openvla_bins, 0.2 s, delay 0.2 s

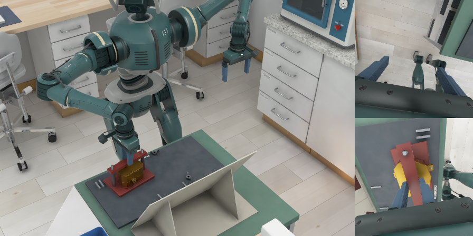R -186 154 1745, 0 80 61, -65 -46 60, 26. L 248 -186 1993, 1 80 60, -82 35 -45, 110. Base. Camera 1297, -1 -80 -61

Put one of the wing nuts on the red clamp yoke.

128 126 127 128 128 128 87 128 128 128 128 128 128 255 128 128 128
